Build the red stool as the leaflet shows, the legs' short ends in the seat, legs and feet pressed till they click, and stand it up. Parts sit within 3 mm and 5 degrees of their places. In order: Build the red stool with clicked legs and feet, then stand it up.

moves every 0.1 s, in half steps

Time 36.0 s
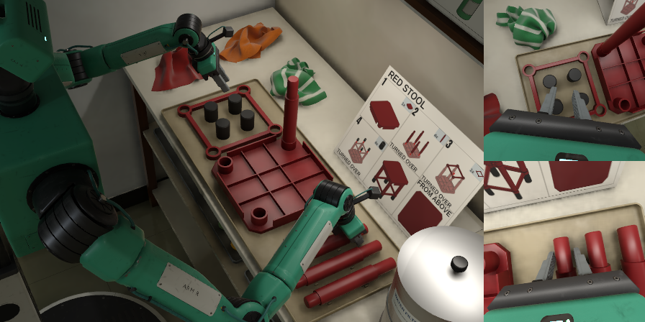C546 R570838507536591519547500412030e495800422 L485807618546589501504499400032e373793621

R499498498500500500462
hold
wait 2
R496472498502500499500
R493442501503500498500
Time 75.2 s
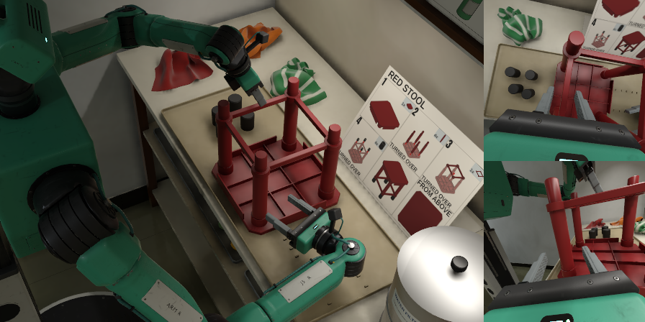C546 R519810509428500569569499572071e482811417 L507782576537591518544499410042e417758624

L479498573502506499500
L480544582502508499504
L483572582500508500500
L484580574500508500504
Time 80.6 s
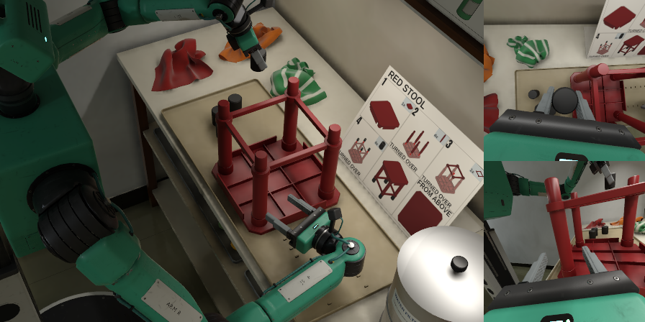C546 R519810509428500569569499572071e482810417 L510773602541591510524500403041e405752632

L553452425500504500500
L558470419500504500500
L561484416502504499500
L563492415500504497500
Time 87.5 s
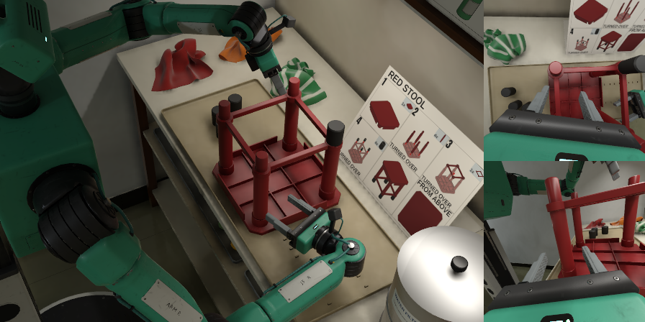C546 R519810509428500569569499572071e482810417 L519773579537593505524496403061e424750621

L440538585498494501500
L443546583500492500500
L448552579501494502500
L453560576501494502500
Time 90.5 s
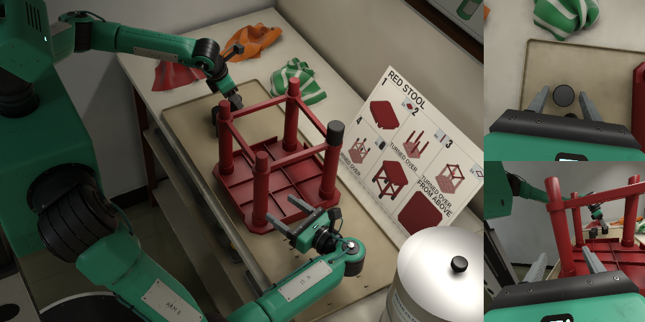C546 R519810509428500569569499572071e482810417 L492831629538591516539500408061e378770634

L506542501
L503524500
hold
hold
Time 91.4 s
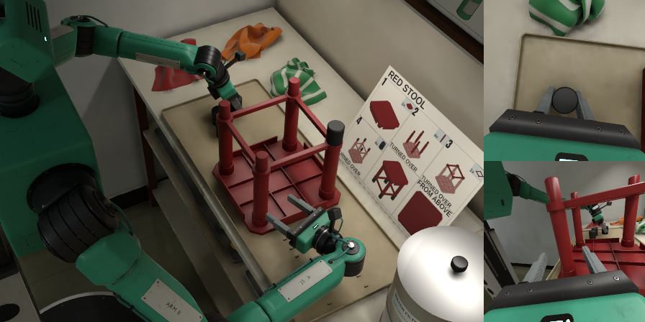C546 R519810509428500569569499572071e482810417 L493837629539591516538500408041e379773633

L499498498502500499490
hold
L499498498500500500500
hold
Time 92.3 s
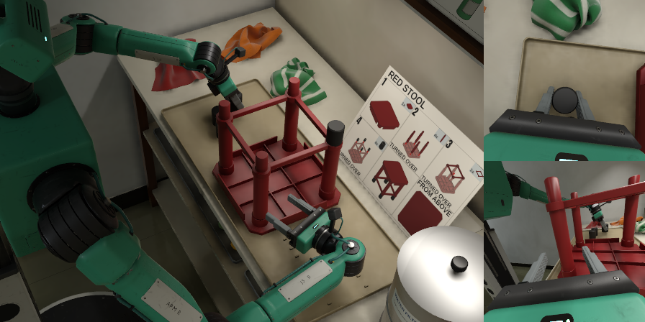C546 R519810509428500569569499572071e482810417 L493831629539591516538500408041e379771634

L502404493
L510398484501502502500
L520400474501504502500
L531404465500506500500
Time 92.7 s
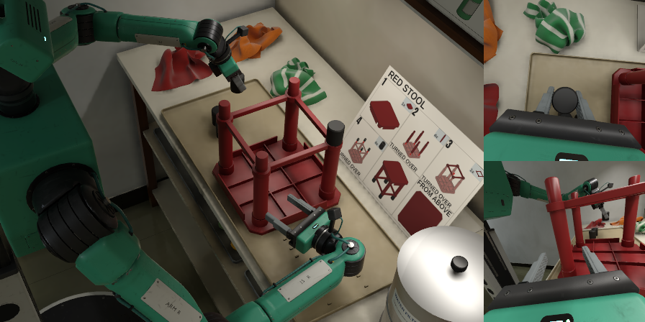C546 R519810509428500569569499572071e482810417 L496810626539591516537500407041e382765636

L535408460500506500500
L538410455500506500500e559468494
L541412452500504500500
L548416447500504500500
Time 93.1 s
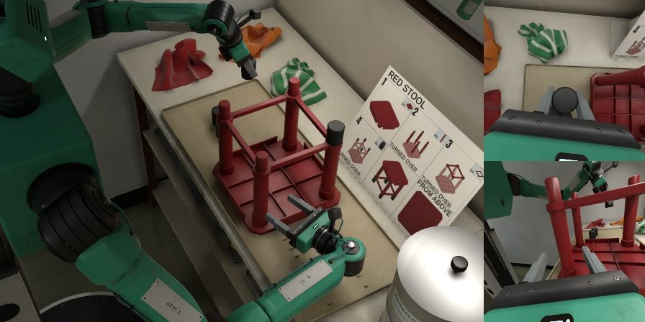C546 R519810509428500569569499572071e482810417 L504791617539591514533500406041e394758635

L551424442500506500500
L554432439500506500500
L558438434500506500500
L561442432499506498500
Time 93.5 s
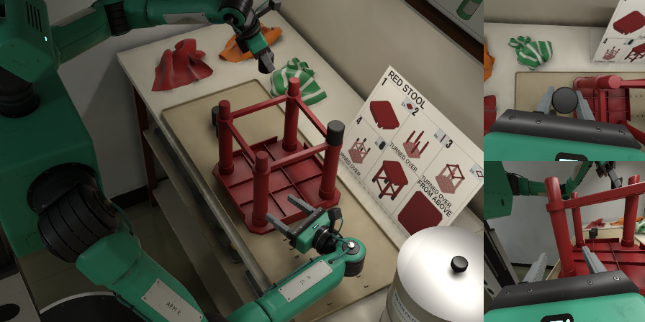C546 R519810509428500569569499572071e482810417 L516776604539591512529500404041e410752629

L564448429500504497500
L562454431502504499500
L556464435500504500500
L539492456500504500500
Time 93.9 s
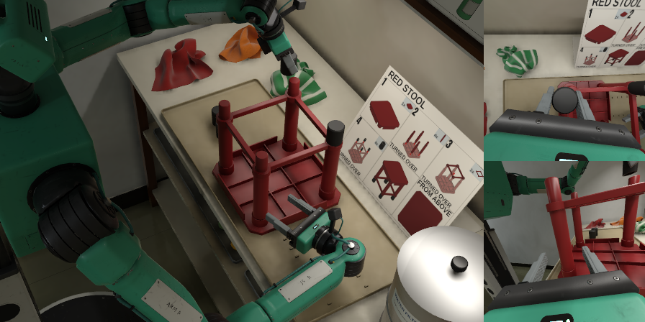C546 R519810509428500569569499572071e482810417 L530767589540591511526500403041e427747619

L520516477
L504518492
hold
hold
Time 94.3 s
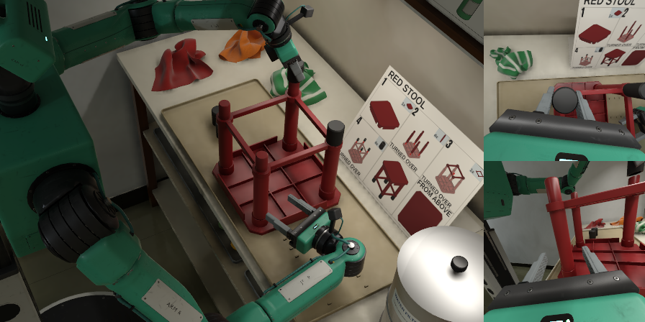C546 R519810509428500569569499572071e482810417 L533770586540591511525501403041e429748617

L497498500
hold
hold
L497498502
hold
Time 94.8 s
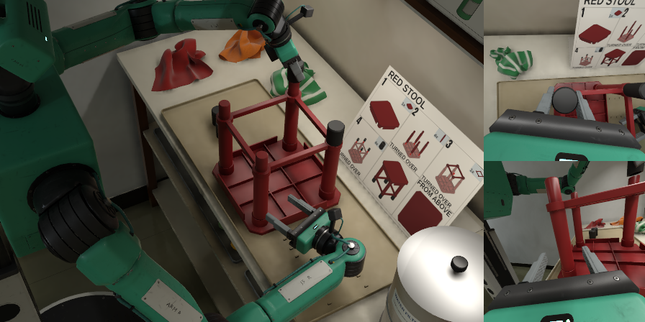C546 R519810509428500569569499572071e482810417 L533770587540591511525501403041e429748617

L496498501
hold
hold
hold
L498510501
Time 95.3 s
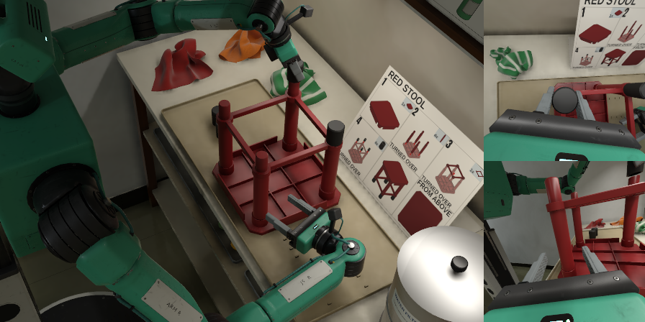C546 R519810509428500569569499572071e482810417 L533770587540591511525501403041e429748617

L498522501500500497500
L498532501
L497536500
L497540500
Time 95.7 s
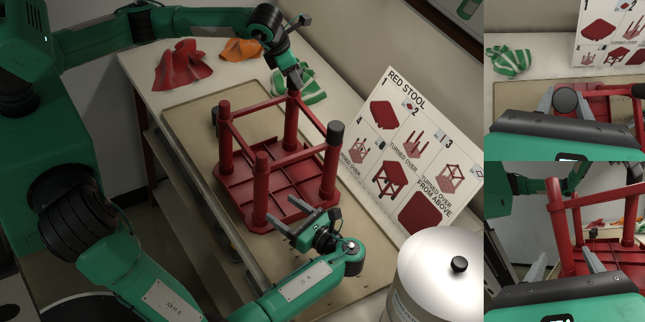C546 R519810509428500569569499572071e482810417 L533777587541590511525501403041e428751618

L497542500
L497540500
L497532500
L498524501
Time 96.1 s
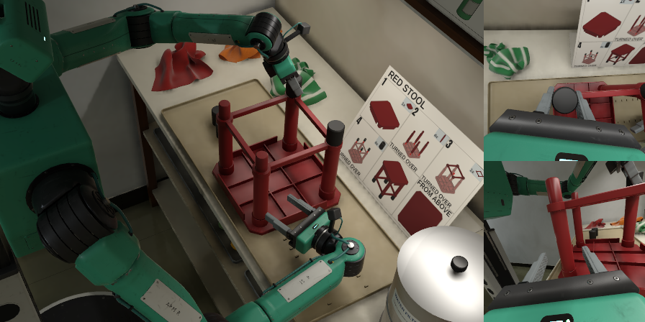C546 R519810509428500569569499572071e482810417 L533782587542590511525500403041e426754618

hold
L498514501
L498504501
L497496500
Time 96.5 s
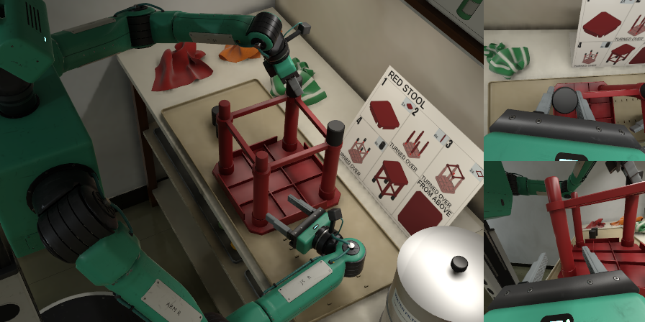C546 R519810509428500569569499572071e482810417 L533782587541590511525501403041e427754618

L497490500
L497488500
hold
hold
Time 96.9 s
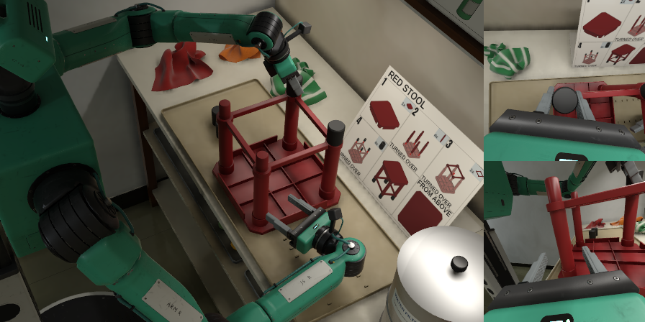C546 R519810509428500569569499572071e482810417 L533782587541590512525501403041e427754618

hold
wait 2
L497498500
L497502500497500500523
L496502498
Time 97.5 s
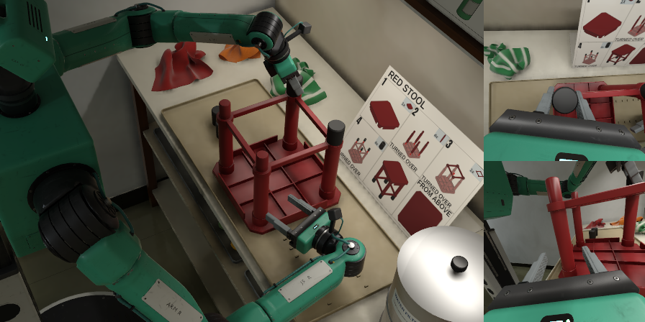C546 R519810509428500569569499572071e482810417 L533782587541590512525501403041e427754618

L496500498498500501500
hold
hold
L497500500
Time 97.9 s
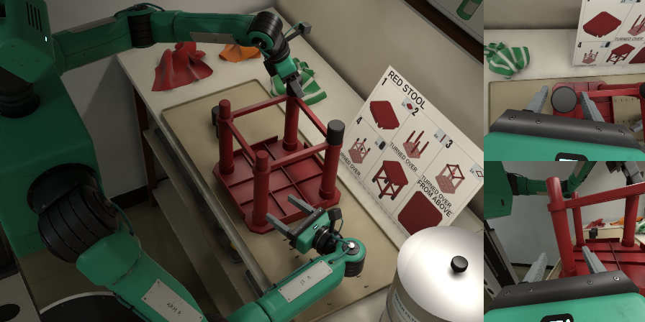C546 R519810509428500569569499572071e482810417 L533782587541591511525500403064e427754617

hold
hold
hold
L488476497
L473450495
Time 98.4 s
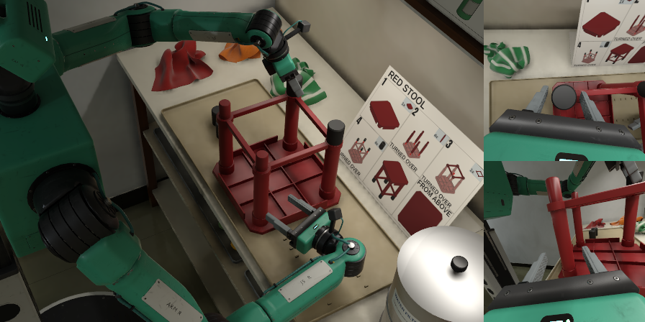C546 R519810509428500569569499572071e482810417 L532779587541591511525500403064e426754618

L458428495500498500500
L446428499500494500500
L432474518499482498500
L424528539498468497497
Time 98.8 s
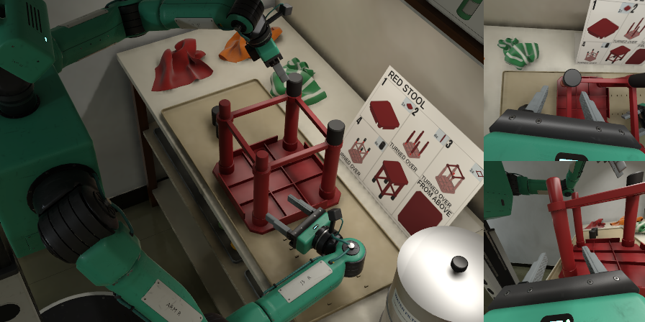C546 R519810509428500569569499572071e482810417 L521769587541590513531500405064e421750623

L420558550498464497500
L421564552499464498500
L423566548499464498500
L426570545499462498500
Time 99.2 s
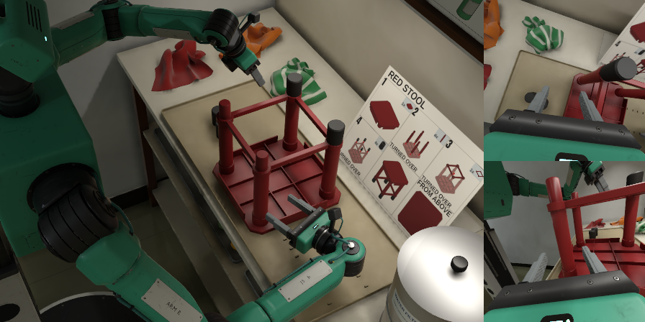C546 R519810509428500569569499572071e482810417 L505783598538590523556497417061e405758630

L429574543498462501500
L434578542500462503500
L438580538500464503500
L440584534498464504500
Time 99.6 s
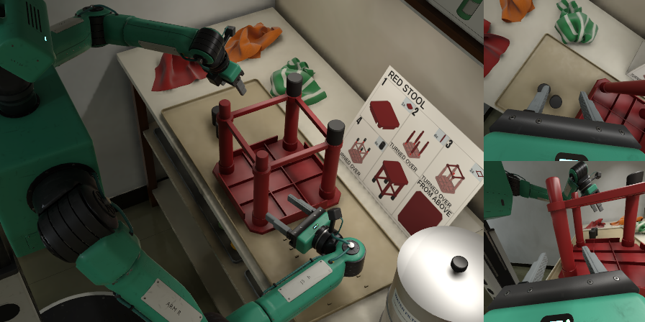C546 R519810509428500569569499572071e482810417 L489802608528590532579497439061e392765633

L444584532499464506500
L449582530499466506500
L462564523498474504500
L471544515500482503500
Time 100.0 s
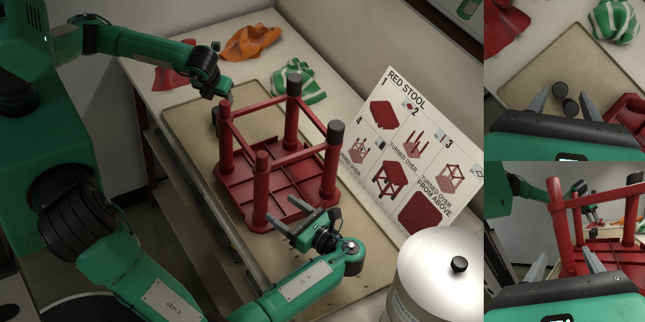C546 R519810509428500569569499572071e482810417 L479818614517591537591500458061e385771632

L485520507501490502500
L494506499
L499498498
hold
hold
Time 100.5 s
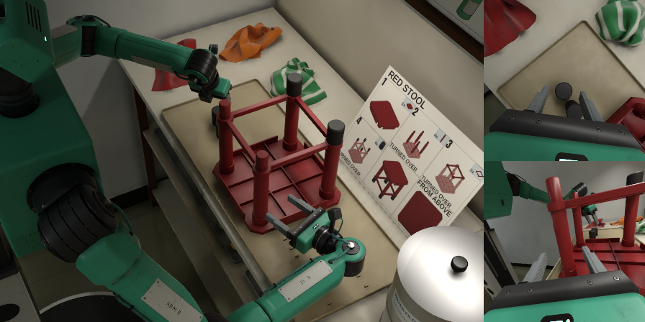C546 R519810509428500569569499572071e482810417 L478820615516591537592500460061e384772632

hold
L500496497
hold
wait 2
L500518503
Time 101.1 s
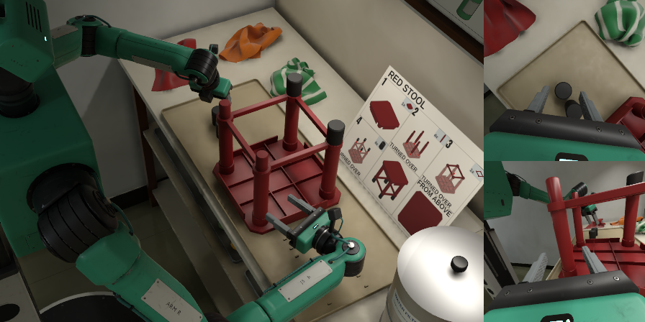C546 R519810509428500569569499572071e482810417 L478820615516591537592500460061e384772632

L501540504
L502556506
L502562509
L501554507
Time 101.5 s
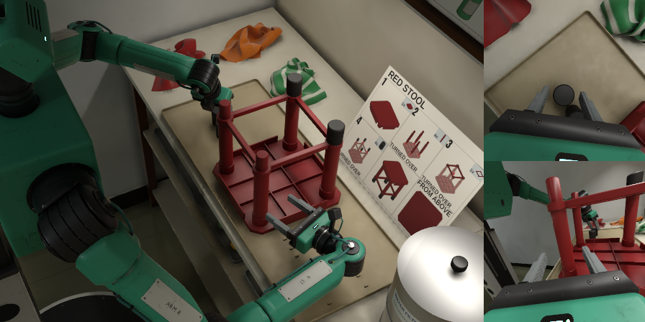C546 R519810509428500569569499572071e482810417 L479831616516591537592501460061e383776630

L501540504
L500520500
L499504498
hold
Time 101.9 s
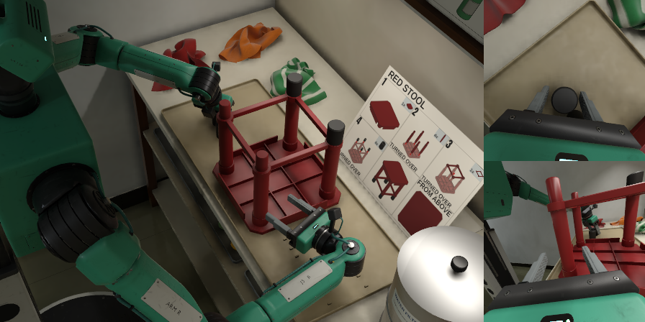C546 R519810509428500569569499572071e482810417 L479837617516591537592500460061e383778629

L497498500500500500460
L499498498500500500460
L499498498500500500460
L499498498500500500460
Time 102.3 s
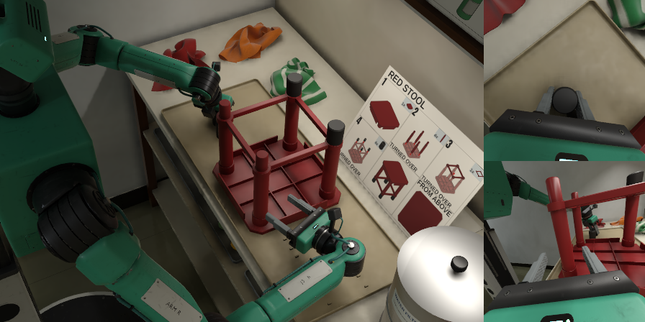C546 R519810509428500569569499572071e482810417 L479837617516591537592501460041e383778629

hold
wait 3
L499470498
L499440498e506474513
L500414497499502498500
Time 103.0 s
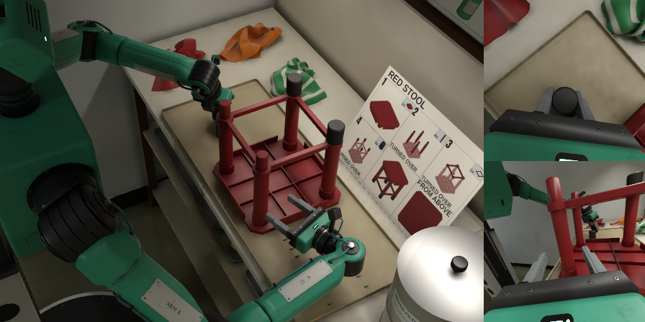C546 R519810509428500569569499572071e482810417 L480829617516591537592500460041e383776631

L503398490500506500500
L513394477498514501500
L523398461497524500500
L530402448496532498500
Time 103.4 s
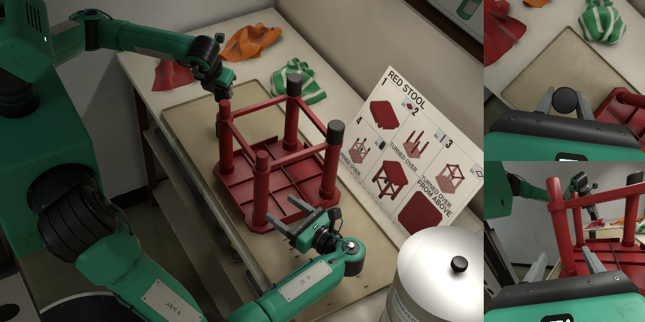C546 R519810509428500569569499572071e482810417 L483807611521592533585499448041e387768633

L532404444496538498500
L533406441497538500500
L535410437497538500500
L534416430498538497500
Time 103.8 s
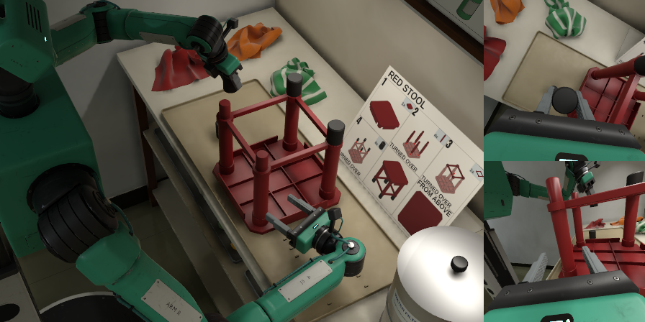C546 R519810509428500569569499572071e482810417 L491787598530592524567497426041e396762633

L532422424498538497500
L530432415499540498500
L530442405499540498500
L528454399500538500500
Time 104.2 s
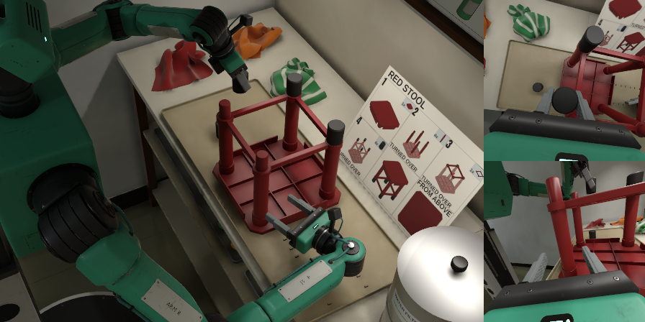C546 R519810509428500569569499572071e482810417 L498773579537592513542496409041e409756629

L525464393502536499500
L523474390502536499500
L522482389502534499500
L521484387502534499500
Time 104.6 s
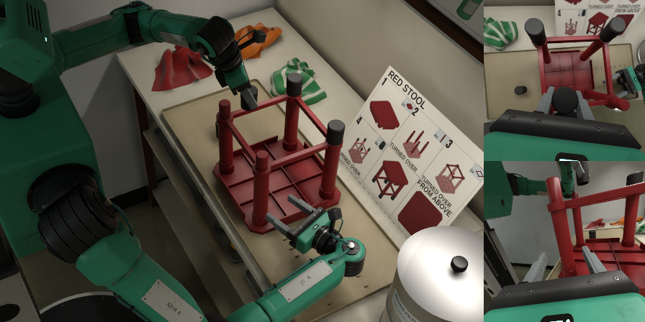C546 R519810509428500569569499572071e482810417 L504768555539592504517497401041e424754620

L519486388502534499500
L519486388502532499500
L519486388502532499500
L517488390502534499500
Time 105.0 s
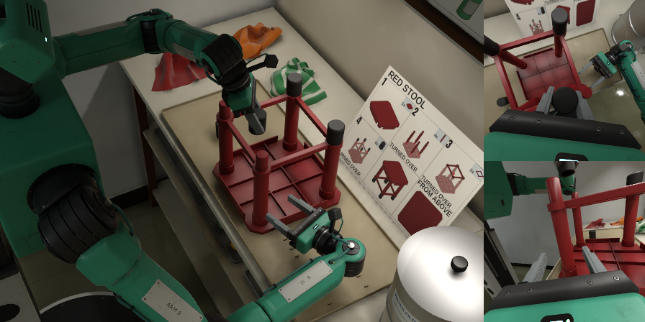C546 R519810509428500569569499572071e482810417 L508766530540592496492499400041e438751607

L515492399502530499500
L510512431502520499500
L504528466500510497500
L498522491499504498500
